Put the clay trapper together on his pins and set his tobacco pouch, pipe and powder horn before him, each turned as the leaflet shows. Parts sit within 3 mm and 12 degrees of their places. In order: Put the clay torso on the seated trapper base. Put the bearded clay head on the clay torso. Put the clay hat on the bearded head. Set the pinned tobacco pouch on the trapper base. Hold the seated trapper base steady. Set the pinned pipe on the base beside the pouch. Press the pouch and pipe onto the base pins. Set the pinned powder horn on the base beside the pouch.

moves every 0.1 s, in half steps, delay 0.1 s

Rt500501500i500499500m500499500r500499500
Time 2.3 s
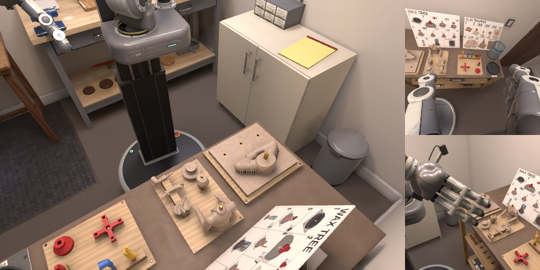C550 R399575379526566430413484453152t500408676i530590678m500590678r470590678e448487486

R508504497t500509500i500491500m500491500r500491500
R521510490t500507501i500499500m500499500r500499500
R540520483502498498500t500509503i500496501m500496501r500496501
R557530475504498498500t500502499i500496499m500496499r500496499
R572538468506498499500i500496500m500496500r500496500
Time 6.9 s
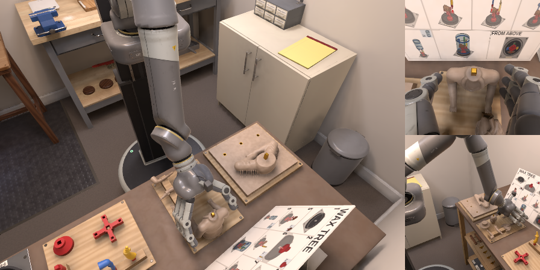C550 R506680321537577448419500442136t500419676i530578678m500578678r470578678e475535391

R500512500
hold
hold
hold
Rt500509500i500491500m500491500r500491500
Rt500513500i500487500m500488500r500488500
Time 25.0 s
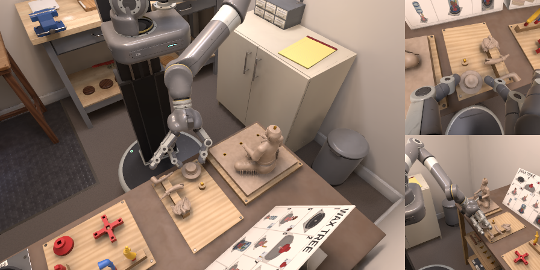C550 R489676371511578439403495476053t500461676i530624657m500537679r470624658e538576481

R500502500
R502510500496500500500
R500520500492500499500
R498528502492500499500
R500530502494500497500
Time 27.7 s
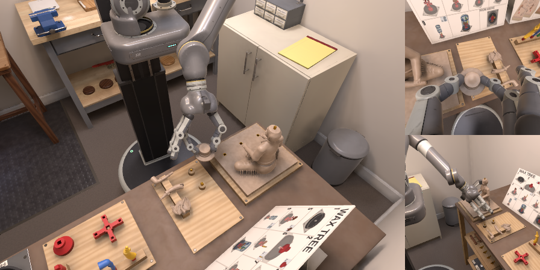C550 R503656372511577438403495476032t500470676i530599674m500526678r470604673e530549491

R568422500r500497501
R560434501498500500500r500495502
R558442501
R556448503r500495502
R554454500
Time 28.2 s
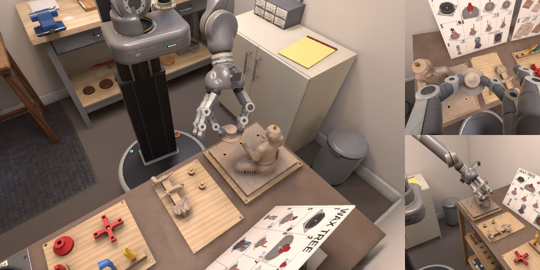C550 R522635373512575435403495476032t500470676i530595676m500526678r470598675e511520494

R556458501
R570466500e443442425
R586474502e473472438
R582488504e499494458
R568498504e513508475
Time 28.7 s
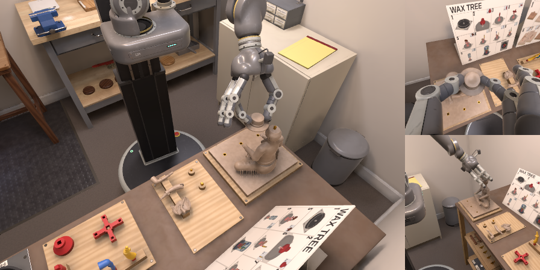C550 R541624373512574434403495476032t500470676i530595676m500526678r470595676e495502476

R546508502e520514488
R528514501e521514496
R514516500e520514502
R504516500e517512506
R500510500e509508505
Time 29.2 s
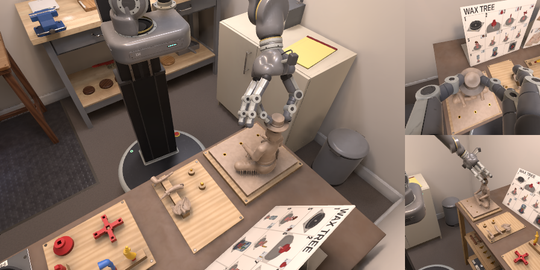C550 R553627374512575434403495476032t500470676i530595676m500526678r470595676e500505472

Re502504502
hold
hold
R498502500
R498508500
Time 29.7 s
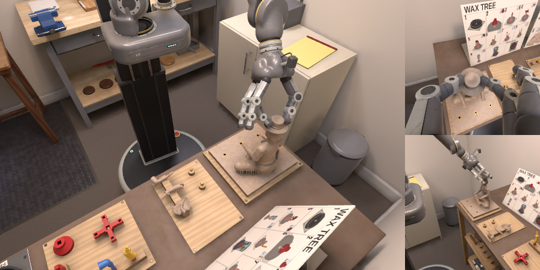C550 R553628374512575434403495476032t500470676i530595676m500526678r470595676e501506473

R498510500
R500508500
R500504500
hold
hold
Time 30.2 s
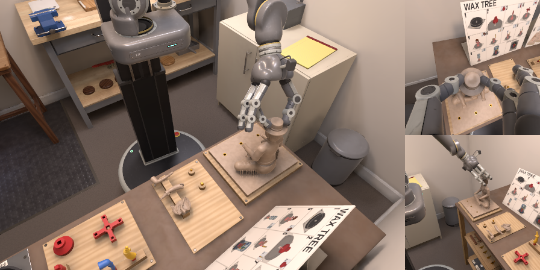C550 R553630374512575434403495476032t500470676i530595676m500526678r470595676e502508474

R500508500
R500516500
R500512500
hold
hold
